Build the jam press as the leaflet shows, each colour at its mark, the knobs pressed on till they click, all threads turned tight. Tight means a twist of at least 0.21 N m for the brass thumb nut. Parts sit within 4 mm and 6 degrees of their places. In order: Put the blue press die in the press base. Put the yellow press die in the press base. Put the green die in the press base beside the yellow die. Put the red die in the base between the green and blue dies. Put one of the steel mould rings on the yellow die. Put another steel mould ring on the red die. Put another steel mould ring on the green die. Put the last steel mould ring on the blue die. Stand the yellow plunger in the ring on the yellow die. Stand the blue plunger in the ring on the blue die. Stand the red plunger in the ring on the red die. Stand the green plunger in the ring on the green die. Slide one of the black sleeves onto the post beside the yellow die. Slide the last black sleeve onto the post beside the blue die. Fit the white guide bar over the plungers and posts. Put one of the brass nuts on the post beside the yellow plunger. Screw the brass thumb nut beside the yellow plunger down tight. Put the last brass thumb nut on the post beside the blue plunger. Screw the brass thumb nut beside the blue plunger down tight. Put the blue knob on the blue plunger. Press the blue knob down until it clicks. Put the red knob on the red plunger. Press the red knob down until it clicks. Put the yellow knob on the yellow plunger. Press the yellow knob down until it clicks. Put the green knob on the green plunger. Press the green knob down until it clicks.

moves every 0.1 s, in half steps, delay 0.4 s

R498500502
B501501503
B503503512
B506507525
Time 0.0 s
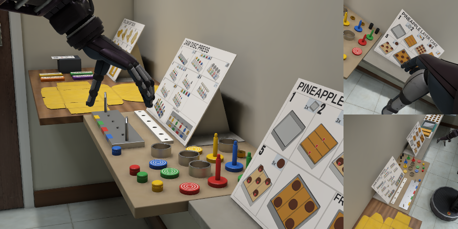C516 R481555454500600500599500514081t513490603i518589604m503590605r489590602l476588586e432505387

B509510538
B512514549
B514517559
B516519568
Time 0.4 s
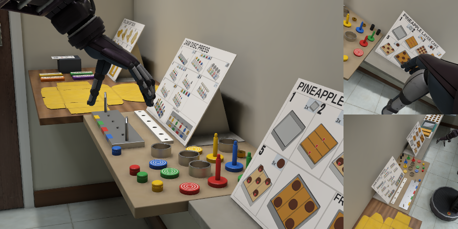C516 R481555457500600500599500516081t513490603i518589604m503590605r489590602l476588586e434505388

B518520574
B519522579
B519524582
B519524582
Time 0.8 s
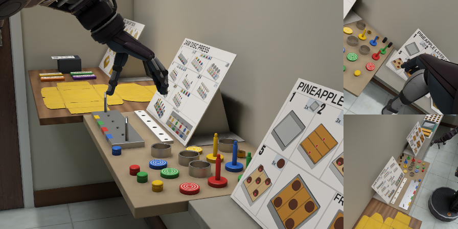C516 R487555481500600500595500531081t513490603i518589604m503590605r489590602l476588586e448504404

B519523580
R498498500 B518521576
B516519570
B514517561
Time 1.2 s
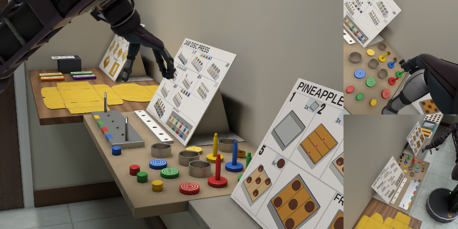C516 R488555518500600500586500551081t513490603i518589604m503590605r489590602l476588586e467505433

B512515552
B510511541
B507507528
B504504515
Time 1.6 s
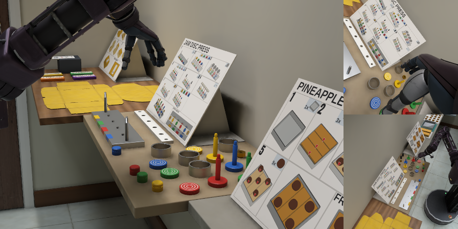C516 R482555552500600500573500568081t513490603i518589604m503590605r489590602l476588586e479505466

hold
hold
hold
hold
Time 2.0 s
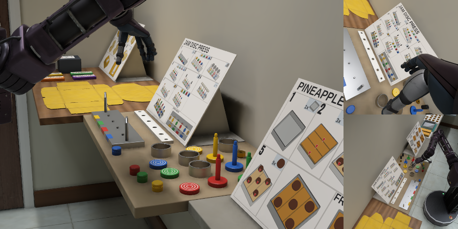C516 R476555569500600500565500576081t513490603i518589604m503590605r489590602l476588586e483505485

hold
hold
Ri501500500r500493501l500499501
Rm501500500r500468497l501483506
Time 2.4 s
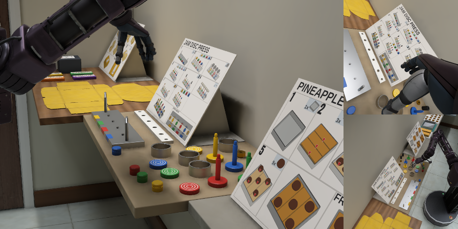C516 R475555568500600500565500576081t513490603i518589604m503590605r489590602l476588586e483505487

Ri502500500m502500500r501447475l505456499
Rr502456458l506448476
Rr501479462l504466460
Rl501490469
Rl500501485
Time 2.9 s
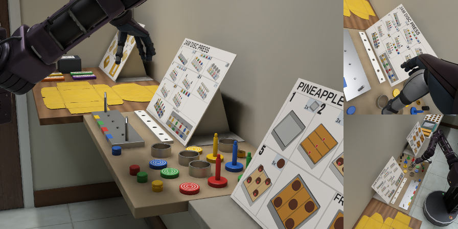C516 R475555569500600500565500576081t513490603i518589604m504590605r489578603l477583588e483505487

Rr500500498
R502498494t500511501i500487501m500488500r500500496l500500497
R512492480500498500500t500512501
R526490460500496500500t500507501i500495500m500489500
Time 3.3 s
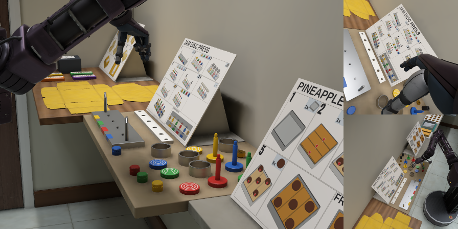C516 R475555569500600500565500576081t513489603i520589604m505590605r491534560l482532555e483505487

R543492436500496500500t500505500i500498500
R549498424500494500500t500508501i500496500m500497500
R549506424500494500500t500503500i500497500m500499500
R545522434498494498500t500507500i500497500m500495499
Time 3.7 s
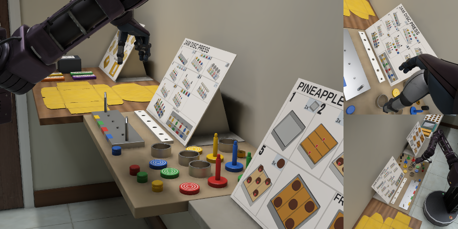C516 R476555567500600500565500576068t513498605i520578606m505580605r491534556l482533550e483506485

R538542444498494498500t500498499i500501500m500501500
R532568454498494500500m500501500
R526592462500494500500
R520608470500494500500
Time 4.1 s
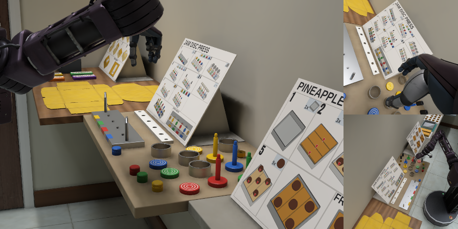C516 R485554554499600501562500578057t513505605i520575605m505575605r491534555l482533550e485517469

R514616478500492500500
R508620484498492500500
R506620490498492498500
R502616494500492498500
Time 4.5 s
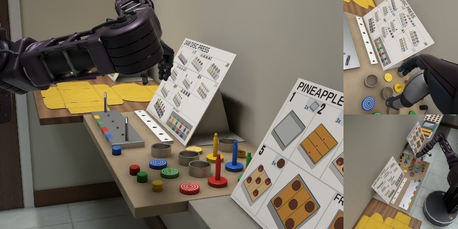C516 R492566544500600500559500581059t513504604i520575605m505575605r491534555l482533550e486534459

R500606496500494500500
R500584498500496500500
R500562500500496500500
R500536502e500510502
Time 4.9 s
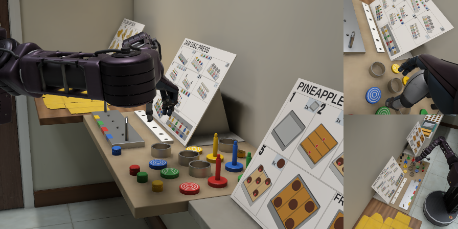C516 R495589541500600500554500584060t513503604i520575605m505575605r491534555l482533550e484546454

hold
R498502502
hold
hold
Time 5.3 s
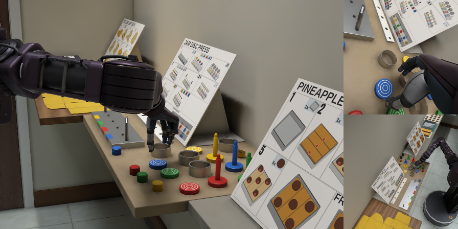C516 R495606540500600499551501586060t513503604i520575605m505575605r491534555l482533550e485548454

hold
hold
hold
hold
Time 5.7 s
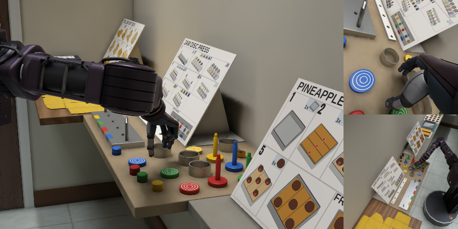C516 R495608540500600500551500586060t513503604i520575605m505575605r491534555l482533550e485549454

hold
R492494504500486500500
R486492506500470500500
R482492506500462500500
R480494504500460500500
R480496506500462500500
R478498506502460500500
R478500506500460500500
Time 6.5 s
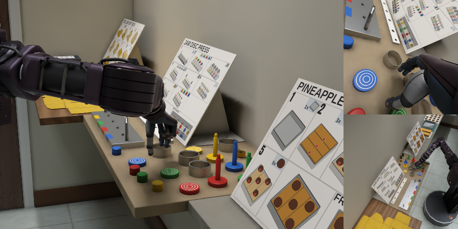C516 R494607541500600500540500592060t513503604i520575605m505575605r491534555l482533550e484550454

R478500504500460500500
R480500506500462500500
R480500506500462500500
R480500506500460500500
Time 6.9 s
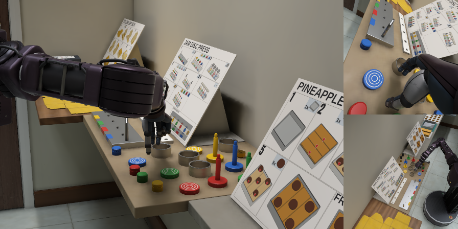C516 R490606541500600500515500599060t513503604i520575605m505575605r491534555l482533550e484550453

R478500506500460500500
R478502506500460500500
R480504504500462500500
R482506504500462500500
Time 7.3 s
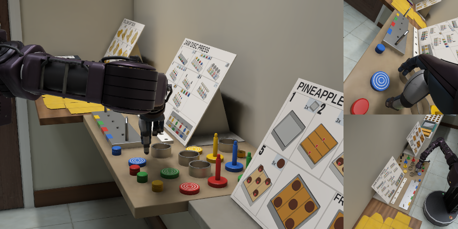C516 R486607542500600500489500599060t513503604i520575605m505575605r491534555l482533550e485549455

R484508504500464500500
R488506504500476500500
hold
R498500500500498500500
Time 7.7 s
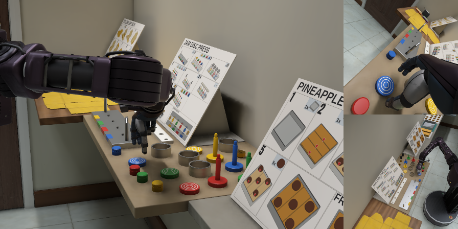C516 R483607543500600500464500593060t513503604i520575605m505575605r491534555l482533550e487547458

hold
hold
hold
R498510500
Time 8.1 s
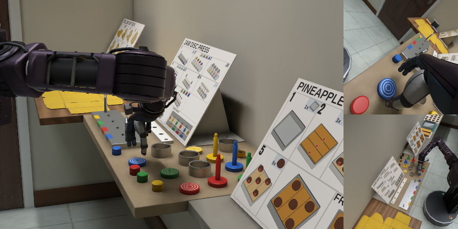C516 R481608543500600500451500587060t513503604i520575605m505575605r491534555l482533550e489546461

R496522500
R498534500
R498538500e506516508
R498534500e504516506
R498528500e502514504
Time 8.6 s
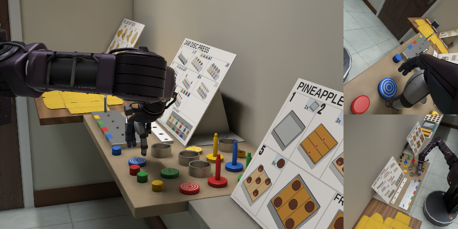C516 R481609543500600500451500587060t513503604i520575605m505575605r491534555l482533550e489546461

Re502506502
hold
R498500502
hold
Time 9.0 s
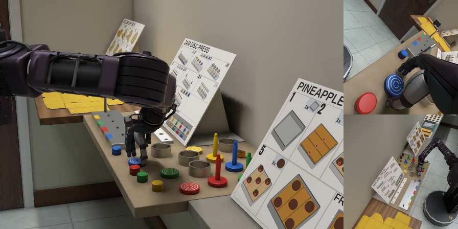C516 R481616543500600500451500587060t513503604i520575605m505575605r491534555l482533550e490548463

hold
Rt500507500i500496500m500495500
hold
Ri500496500m500495500
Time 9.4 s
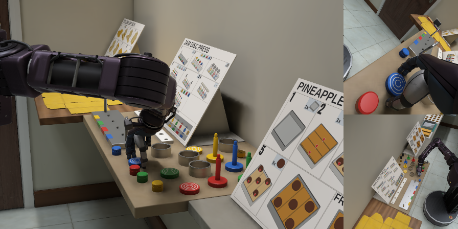C516 R481617543500600500451500587060t513503604i520575605m505575605r491534555l482533550e490548463

Rt500505500i500495500m500495500
Rt500505500m500495500
Ri500495500m500495500
Rt500499500i500495500m501500500
Ri500495500
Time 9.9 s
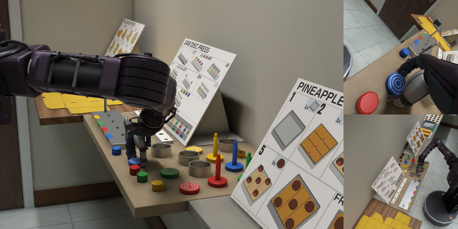C516 R481617543500600500451500587049t513509604i520572605m505570605r491534555l482533550e490548463

Rt500508499i500497499m500496499
Rt501519497i499495499m499491498r500500498l501500498
Rt502526495i499491498m499489497
Rt502523495r500500497
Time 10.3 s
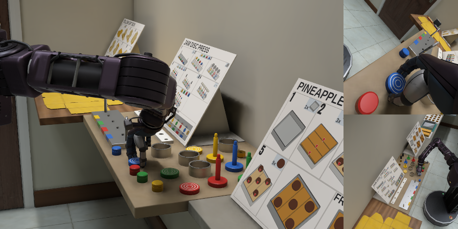C516 R481617543500600500451500587043t513511604i520567606m505567605r491534555l482533550e490548463

R498490502t502523495i499488498m500488497l501500498
R498474502500502500500r500500498e496504488
R492450506500508500500r500500498l500500498
R480432516498518500500
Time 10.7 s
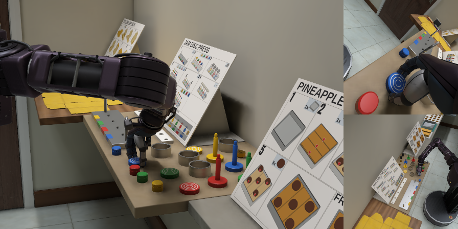C516 R481617543500600500451500587040t513513604i520566605m505566605r491534554l482533548e490548463

R462428538498526500500r500500498l500500498
R441442559500532500500
R427464577500534500500r500501498l500501498
R419482587500536500500
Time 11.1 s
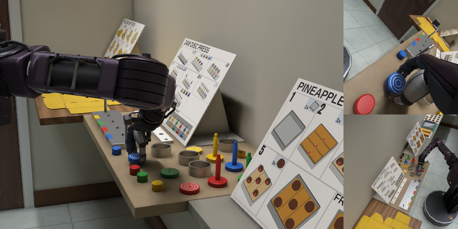C516 R481613543500600500453500588040t513513604i520566605m505566605r491533552l482533546e489549462

R423494595500536500500
R435498603502538500500r500501499l500501499
R465500608502536502500
R501502610502536502500
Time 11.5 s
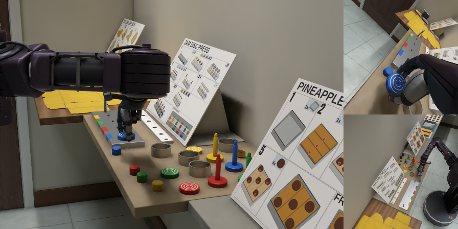C516 R471602553501600500470501595040t513513604i520566605m505566605r492534549l482533544e492544468

R529512598502534500500
R539528582500532500500t501523495r500501499e495514570
R533542558500526500500e496522552
R520544532500518500500
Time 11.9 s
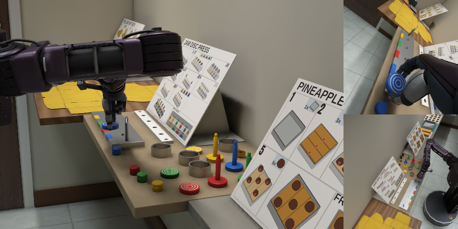C516 R459601572501600499494501600040t513513604i520566605m505566605r492535548l482535543e497540495

R508534510500512500500
hold
hold
R500500500502500498500
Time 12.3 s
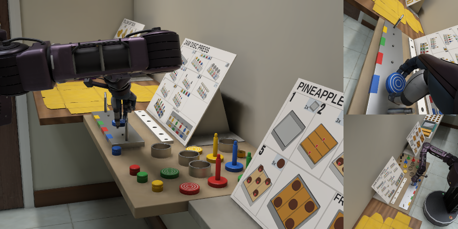C516 R465605589500600499514501599040t512513604i520566605m505566605r492536547l482535543e496542510

hold
hold
R496504498
R496508496
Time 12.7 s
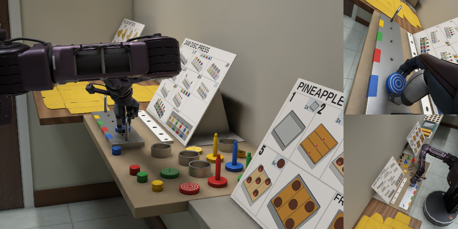C516 R466610590500600500519501598040t512513604i520566605m505566605r492536547l482535542e496545512

R496510496
R498512498
R498512500
R498512500
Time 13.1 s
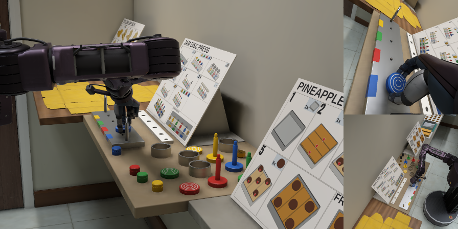C516 R466610590500600500519500598040t512513604i520566605m505566605r492536547l482535542e496546512

hold
hold
hold
Rt501512498i499494499m500494499
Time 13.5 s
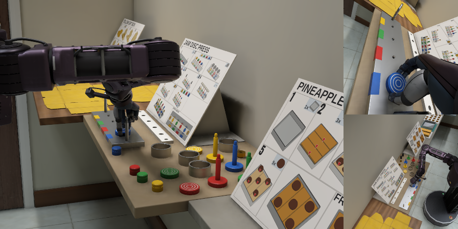C516 R466612590500600500519500598040t512513604i520566605m505566605r492536547l482535542e496547512

R498498500t500499500i500499500m500499500
Rt500498500i500502500m500502500
R498494500t500496500i500504500m500504500
R498482498500502500500t500490500i500510500m500510500r500500501l500500501
R500470496500504500500r500499504l501498504
R508468480500510500500t500495500i500505500m500505500r500499503l500499503
R520474460498518500500r500499505l501498503
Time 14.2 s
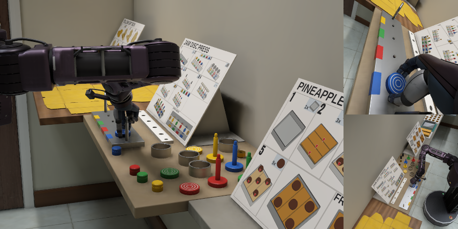C516 R466613590500600500519500598044t512511604i520567605m505568605r492536547l482535542e496548512

R541484438500528500500t501500500m500499500r500499504l500499504e507492434
R559490429500536500500r500499504e505494422
R579496433500540500500r500500502
R590498447498540500500r500500501
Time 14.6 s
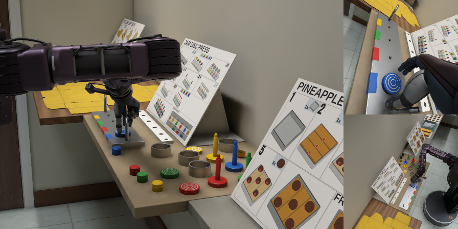C516 R467608587500600500523500597061t512503604i520576605m505576605r492535550l482533546e496546510

R600500463498540500500l501500501
R606500473498542498500
R608500481500540498500
R608500485500540498500e498498488
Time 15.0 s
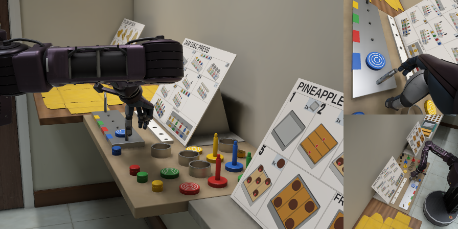C516 R480606575500600500545500589061t513502604i520576605m505576605r492534555l482532549e497545496

R602502487500538500500e500498496
R590502489500534498500e500496502
R568506491500526498500
R546506494500518498500
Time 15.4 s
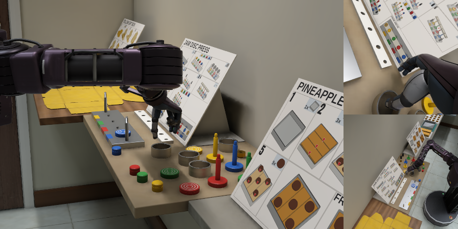C516 R501607569500600500567500574061t513502604i520576605m505576605r492534555l483532550e497546487

R522502498
hold
R498500500
hold
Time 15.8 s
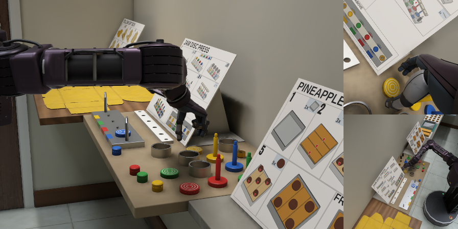C516 R517608567500600500581500559061t513502604i520576605m505576605r492534555l483532550e497546487

hold
hold
hold
hold
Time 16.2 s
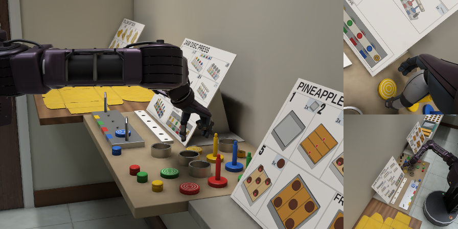C516 R519608567500600500582500557061t513502604i520576605m505576605r492534555l483532550e497546488

hold
R496510498
R496520498
R496532498
R498536500500502500500
R498536500
R498528500
hold
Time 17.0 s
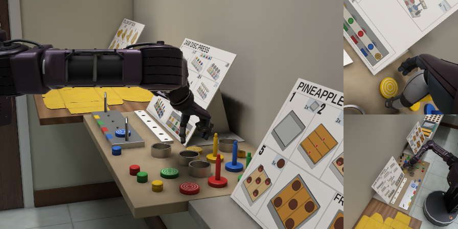C516 R519610567500600500582500557061t513502604i520576605m505576605r492534555l483532550e497547488

R498504500
hold
hold
Rt500505500i500494500m500495500
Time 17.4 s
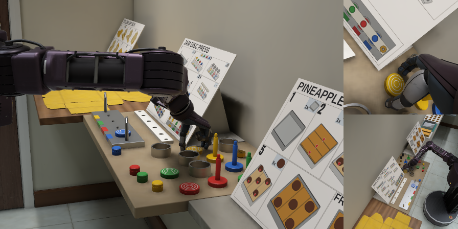C516 R519617567500600500583500556061t513502604i520576605m505576605r492534555l483532550e497550489

R498500502
Rt500505500i500495500m500495500
Rt500505500i500495500m500495500
Rt500505500i500495500m500495500
Rt500505500i500495500m500495500
Rt500504500i500495500m500495500
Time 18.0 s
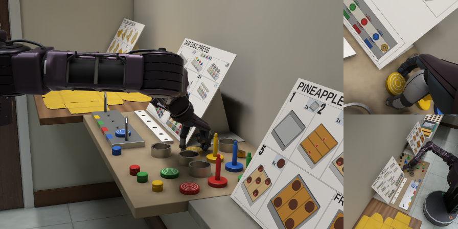C516 R519617567500600500583500556053t513506604i520572605m505572605r492534555l483532550e497550489

Rt499500500i499500500m500499500
Rt500509499i499497500m500496499l500501499
Rt501518497i499493499m500493498r500500498l500500498
Rt502524495i499489498m500489497
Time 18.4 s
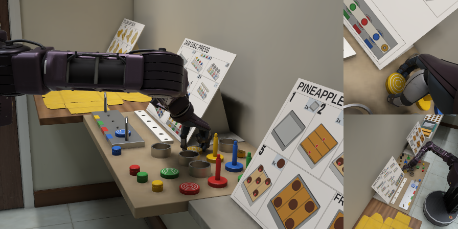C516 R519617567500600500583500556043t513510605i520566605m505566605r492534555l483532550e497550490

Rr500500497l501500498
R498490500t502523495i499487498m500487497l501500498
R498474498r500500498
R490456504r500500498l500500498
R476442514
R454442530t501524495r500500498l500500498e500470520
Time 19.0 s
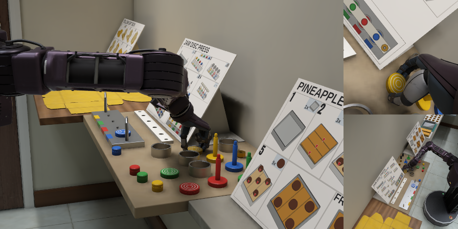C516 R519617567500600500583500556040t513513604i520565605m505566605r492534553l483532548e497550490

R430454545
R413472557i499489498r500500498l500501499
R405486567
R405496571e493484594
